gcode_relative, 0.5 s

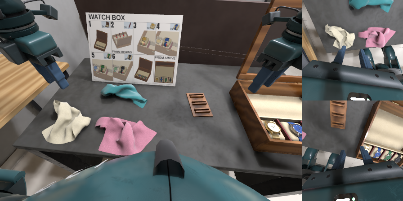R 394 -262 200, 0 -1 -100, 50 -87 1, 45. L 341 281 212, 0 0 -100, -36 -93 0, 41. Base. Head 6 49. Camera 107 8 430, 66 7 -75, 10 -100 0

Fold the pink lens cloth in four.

T1 G91 G1 X-7.9 Y43.3 Z-13.1 A-0.1 B0.0 C15.9 S45.1
T2 G91 G1 X-3.7 Y1.8 Z-7.5 A0.0 B-0.1 C14.2 S41.3
